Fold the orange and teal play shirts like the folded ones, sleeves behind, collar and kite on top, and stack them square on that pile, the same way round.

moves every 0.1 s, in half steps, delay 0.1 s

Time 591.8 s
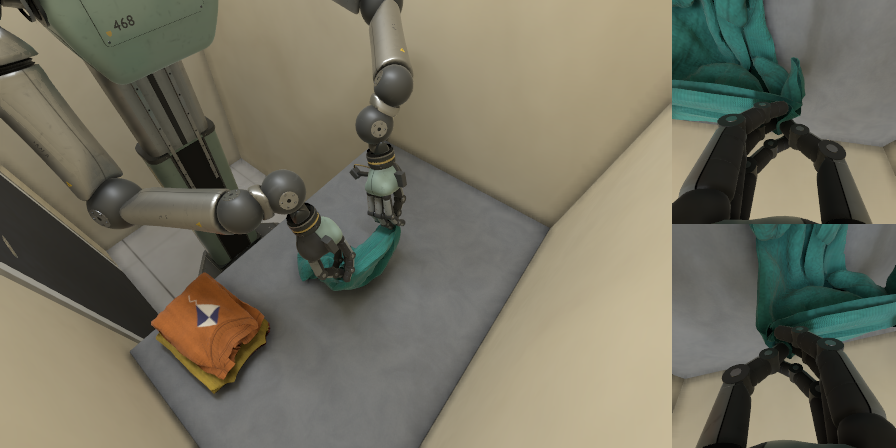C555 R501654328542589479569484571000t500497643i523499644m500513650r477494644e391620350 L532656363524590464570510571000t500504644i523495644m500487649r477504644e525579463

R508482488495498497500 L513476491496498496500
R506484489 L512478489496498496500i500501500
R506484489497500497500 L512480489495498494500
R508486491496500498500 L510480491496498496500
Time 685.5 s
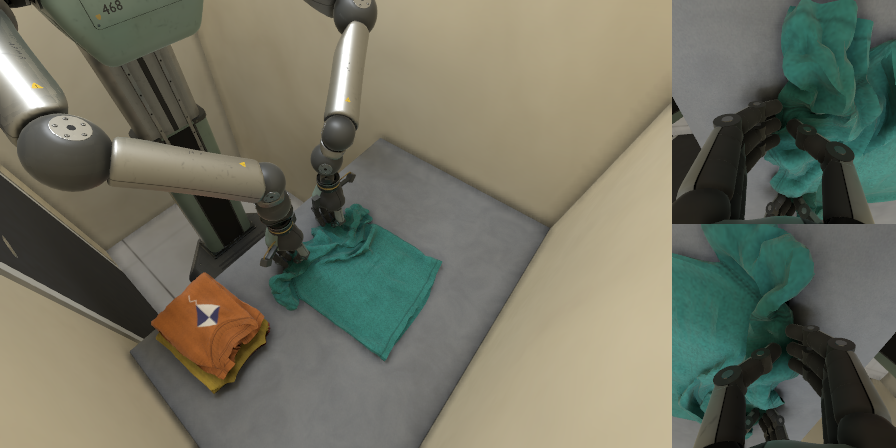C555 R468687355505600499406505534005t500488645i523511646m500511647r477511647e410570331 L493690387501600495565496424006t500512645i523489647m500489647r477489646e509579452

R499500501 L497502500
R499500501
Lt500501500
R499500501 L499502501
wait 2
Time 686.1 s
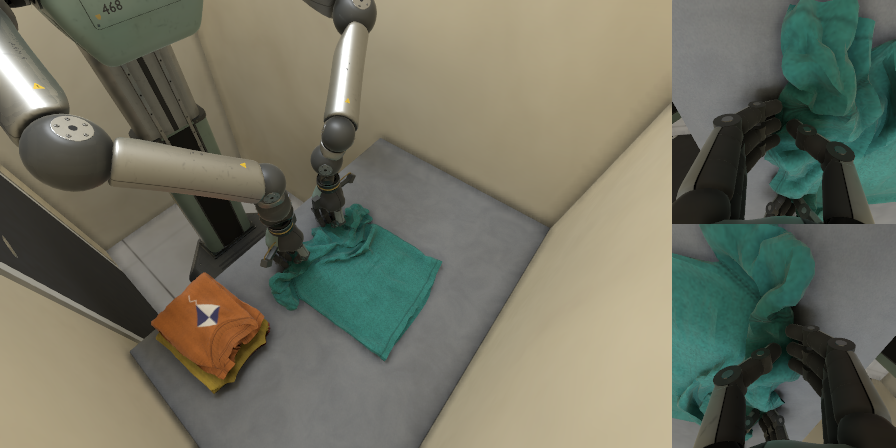C555 R468688355505600499406505534005t500488645i523511646m500511647r477511647e410571332 L493691387501600495565496424006t500512644i523489647m500489647r477489646e509579452

Lm500500499
R496500501 L496500504i500501499
R493500504 L492500510t500502501
R490500507 L491500514
R488500508 L489500515
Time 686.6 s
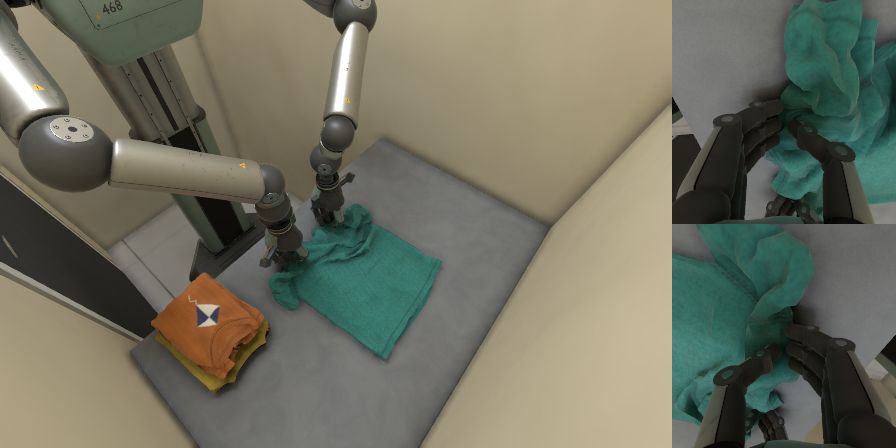C555 R468688355505600499406505534005t500488645i523511646m500511647r477511647e410571332 L492691388501600495565495424007t500514645i523490646m500489646r477489646e509580452

R488500508 L491502517
R488500508 L491502517t500499500
R488500508 L491502517i500499501
R491500508 L489500515t500498500
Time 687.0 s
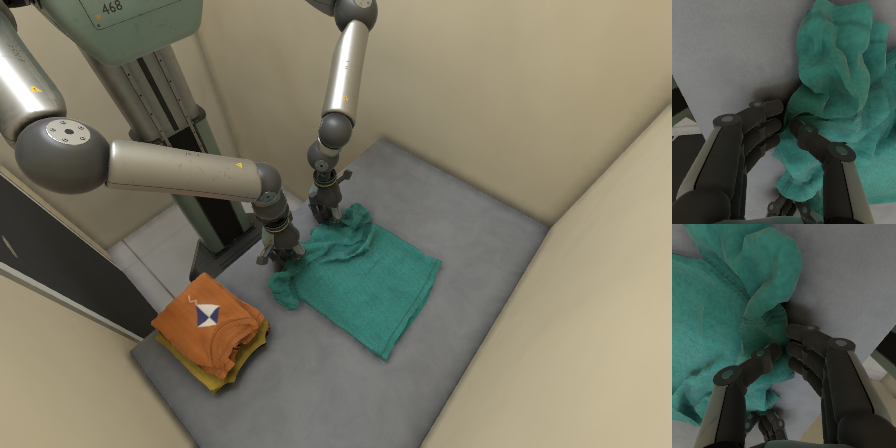C555 R466688357505600499406505534005t500488645i523511646m500511647r477511647e409571331 L491691391501600495565495424008t500514645i523490646m500489646r477489646e510580455

R491500508 L489500515
R488500508 L489502515t500498500
R488500508 L491500514
R490500507 L491500514
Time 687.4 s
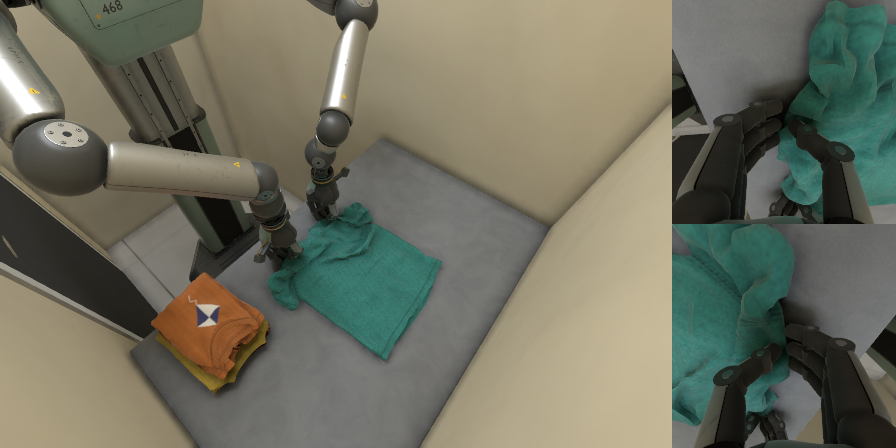C555 R464689358505600499406505534005t500488645i523511646m500511647r477511647e408572330 L489691393501600495565495424007t500514646i523489647m500489646r477489646e511580457

R490500507 L491502514t500498499
R490500509 L491502514
R490500509 L491500517
R488500508 L491500517
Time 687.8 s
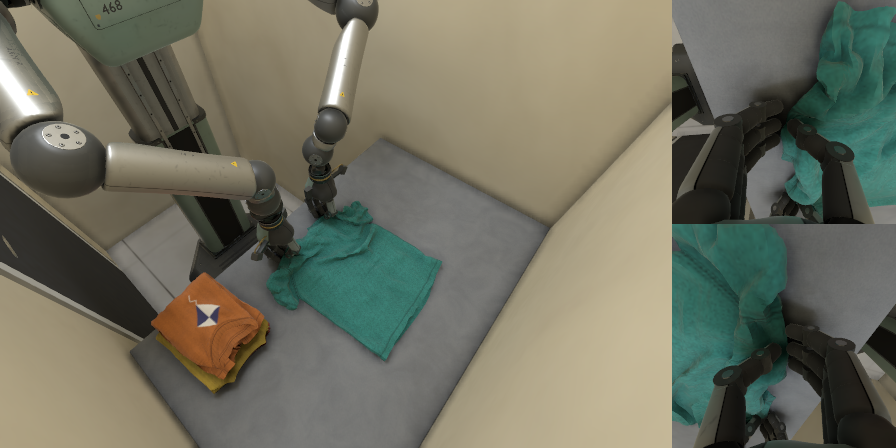C555 R462689360505600499406505534005t500488645i523511646m500511647r477511647e408572330 L487691396501600495565495424006t500513645i523490647m500489646r477489646e511580458

R490500507 L491500514
R490500507 L489502512i500499500
R488500508 L491502514
R488500508 L489500515
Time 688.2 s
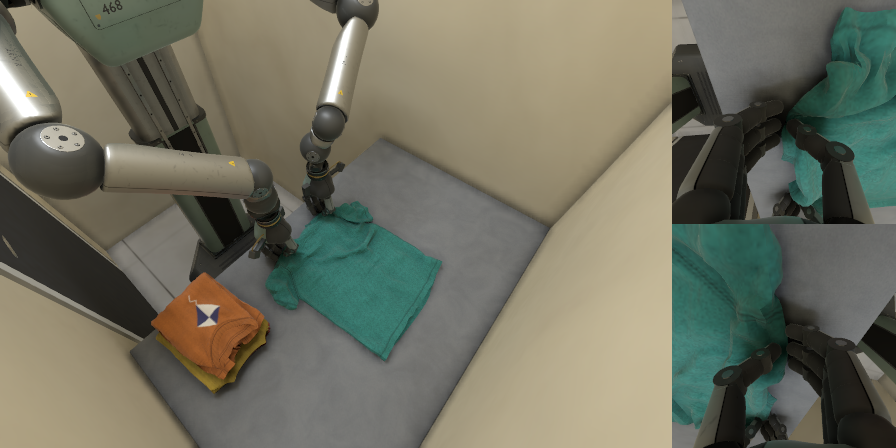C555 R460689361505600499406505534005t500488645i523511646m500511647r477511647e407572330 L486691399501600495565495424006t500512645i523490646m500489646r477489646e511581460

R491500505 L492500512
hold
hold
hold
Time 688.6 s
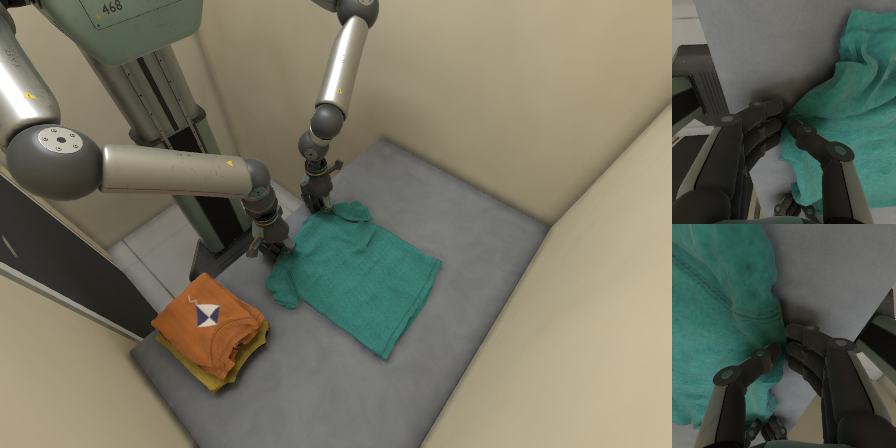C555 R459690362505600499406505534005t500487645i523511646m500511647r477511647e406573329 L485691400501600495565496424006t500512645i523489646m500489646r477489646e512581462

hold
hold
R499500501
Rt500500501
hold
hold
R499500501
Lt500500499
hold
Rt500499500
Lt500500501
Lt500500501i500499501
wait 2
R497500503t500499499 L498500504
R493500504 L497500508
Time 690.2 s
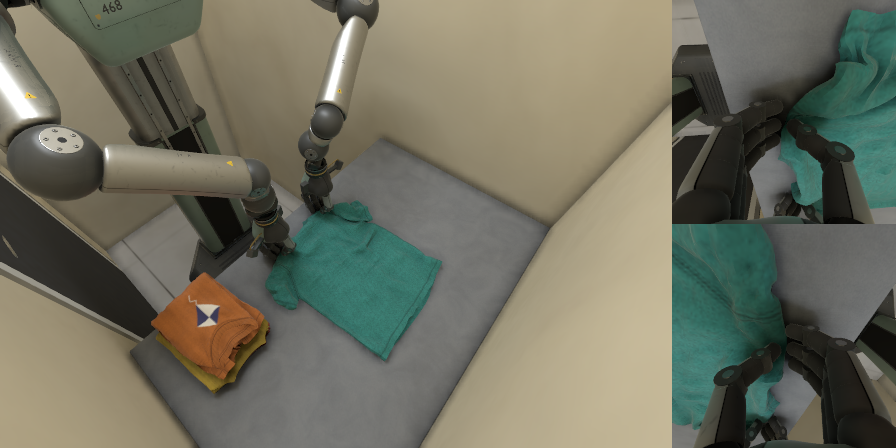C555 R459690362505600499406505534005t500487645i523511646m500511647r477511647e406573329 L485691400501600495565496424006t500512645i523489647m500489646r477489646e512581462

R490500504 L497502511
R488500505 L498502513i500498501
R490500507t500501500 L498500515
R490500507 L496500514
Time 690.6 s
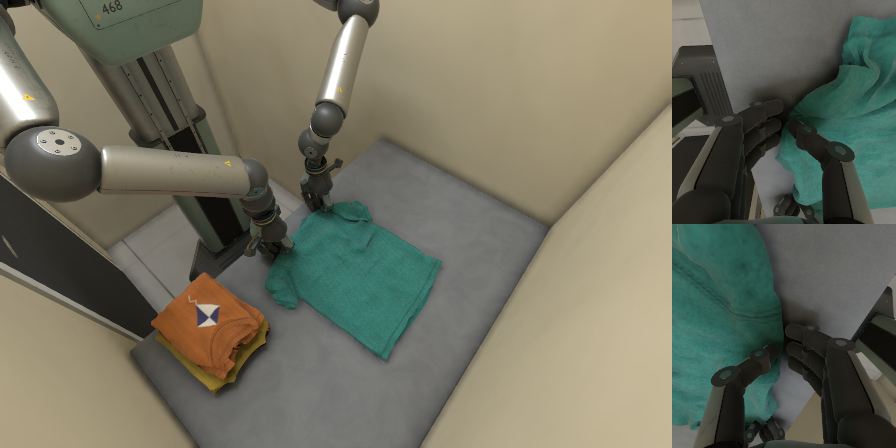C555 R457690363505600499406505534007t500486644i523511646m500511647r477511647e406573329 L485691402501600495565495424006t500513645i523490647m500489646r477489646e512581463

R490500507t500502500 L496502514
R491498505 L496502514i500498500
R490498504 L496500514
R490500504 L496500514
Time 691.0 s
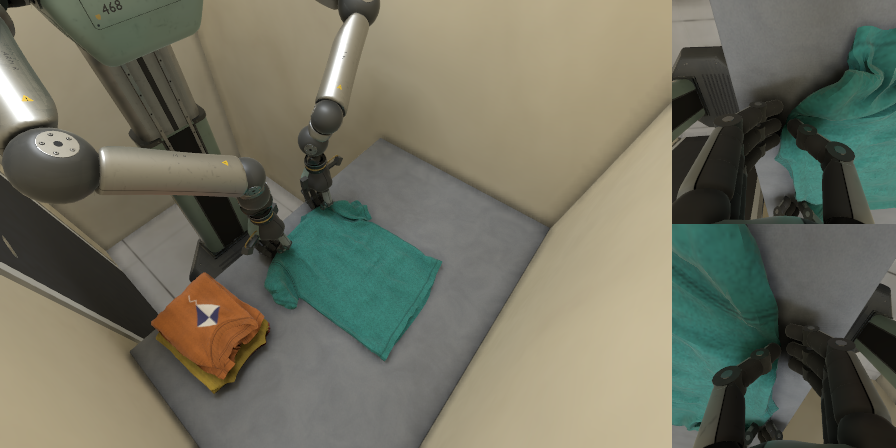C555 R456690364505600499406505534005t500487644i523511646m500511647r477511647e405573329 L484691405501600495565495424006t500513645i523489647m500489646r477489646e512580466

R491500505 L498502513
R490500507t500501501 L499502514
R491500505 L499500514t500499499
R494500503
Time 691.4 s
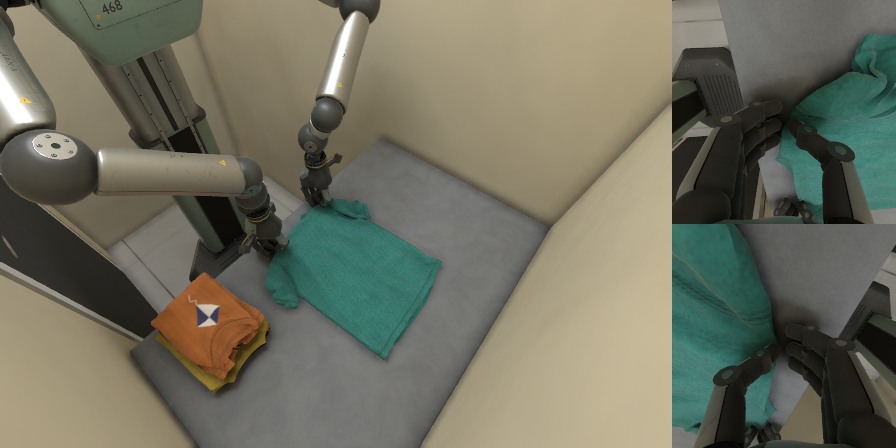C555 R454690365505600499406505534005t500487645i523511646m500511647r477511647e404574328 L484691407501600495565495424007t500513645i523488647m500489646r477489646e513580468

Rt500501500 Li500501500
hold
hold
R500502500t500498499i500503500m500503500r500502500 L499488499500502500500t500503499i500496500m500496500r500496500
R503500500t500494499i500506500m500506500r500506500 L500474497500506500500t500507499i500491500m500493500r500492500
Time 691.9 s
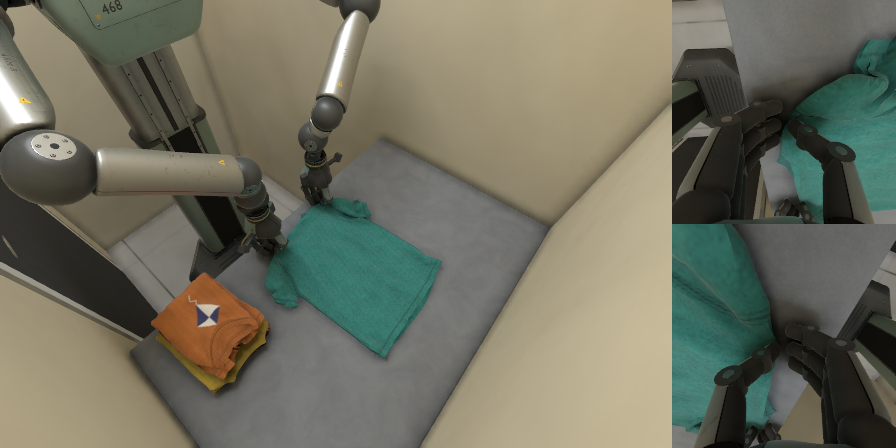C555 R454690365505600499406506534005t500487646i523511646m500511647r477511647e404574328 L484691408501600495565496424006t500513645i523489646m500489646r477489646e513580468

R504500499500502500500t500489499i500509500m500509500r500509500 L504466496499508499500t500511500i500489500m500490500r500489500
R507498499500504500500t500484500i500511500m500511500r500511500 L507466496499506499500t500512501i500488500m500488501r500488500
R504498499t500481499i500512500m500513500r500513500 L510466493t500513501i500489500m500488501r500488500
R504498499500502500500t500488500m500511500 L516468491500496500500
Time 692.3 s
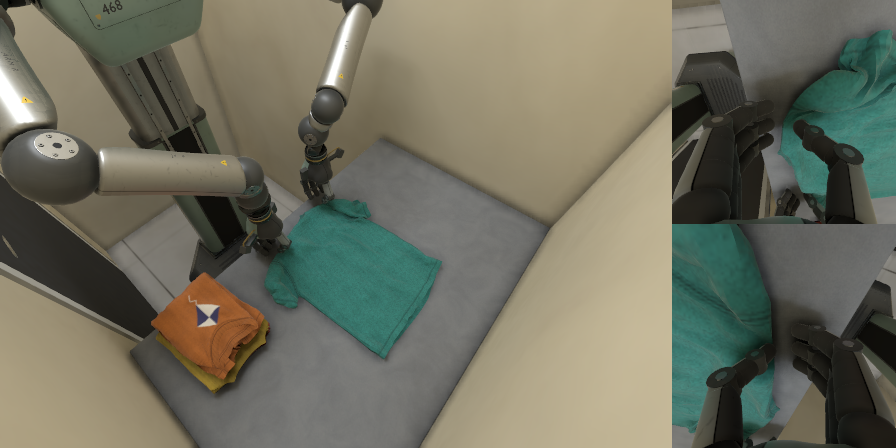C555 R455690365505600499407505536021t500479644i523519646m500518646r477519646e404574328 L485685407501600495561495421024t500522644i523479646m500480646r477479646e515577469

R506500497500504500500t500495500m500507500 L523470487500494500500t500506500m500495500
R507500496t500500501m500503500 L531470483500494500500
R507500496500504500500 L536474483500494500500
R507500496t500501500 L539478481500494500500
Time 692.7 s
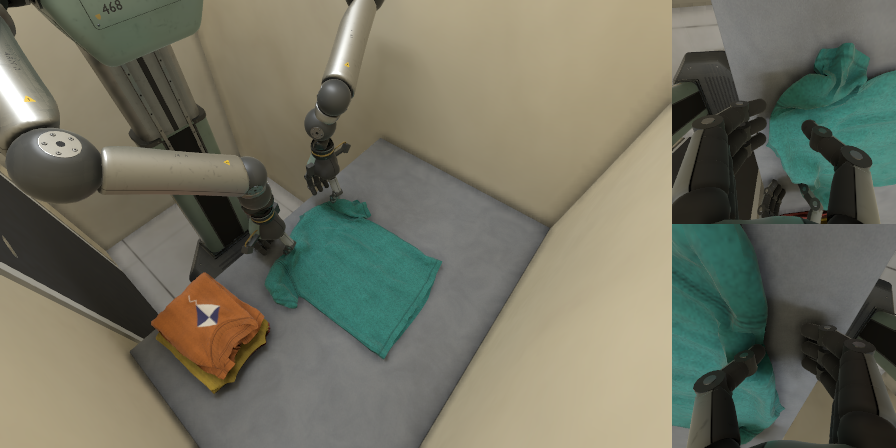C555 R456690365505600499407505537042t500469644i523527646m500529646r477528646e405574329 L491679404502600495564495423041t500530645i523472646m500472647r477471646e516573469

R507500499500504500500t500501500 L539480481500494500500
R507500499 L534482480500494500500
R506500497500502500500 L532484482500492500500
R506500497500504500500r500499500 L534486480500492500500
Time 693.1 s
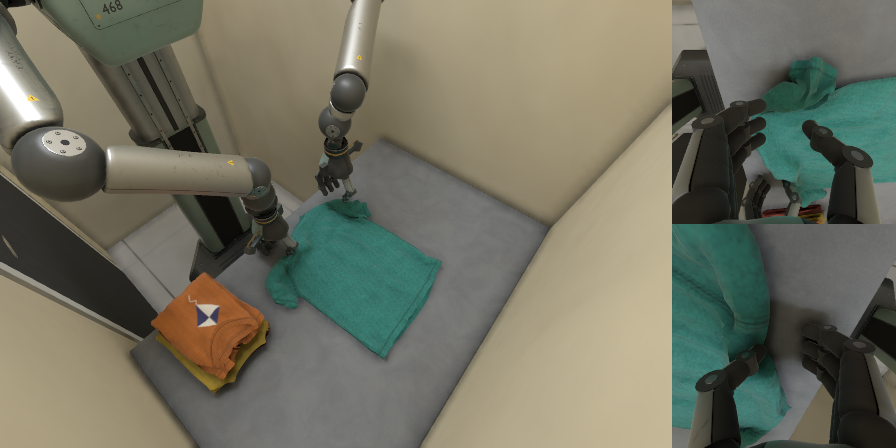C555 R458690364504600499408504540041t500470645i523528646m500529646r477529646e406574330 L499675400501600495567495426042t500531645i523471646m500471647r477471646e517570468

R506498497 L531488480500494500500
R504498496500502497500m500499500 L528490483500496500500
R503498497500502497500 L526492484500496500500
R501498499500502500500 L522494486500496500500
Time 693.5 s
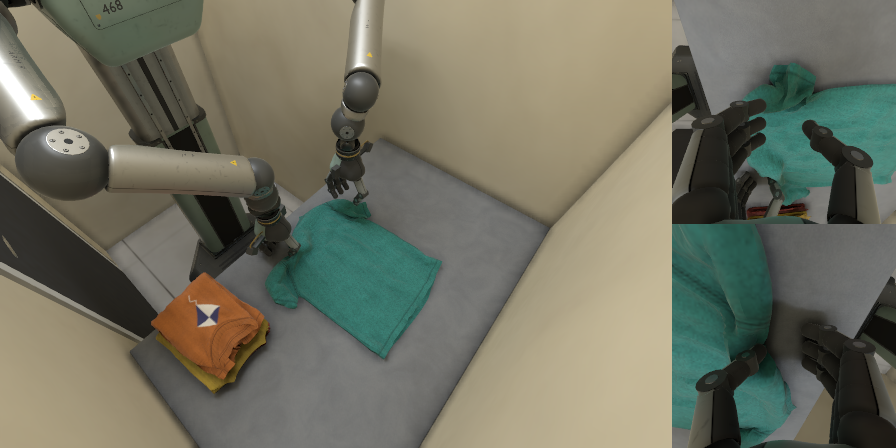C555 R460690363505600499409505542040t500470645i523528646m500529646r477528646e407574330 L507673396501600495571496430042t500531645i523471646m500471647r477471646e518569466

L512496492
L503498497
hold
hold
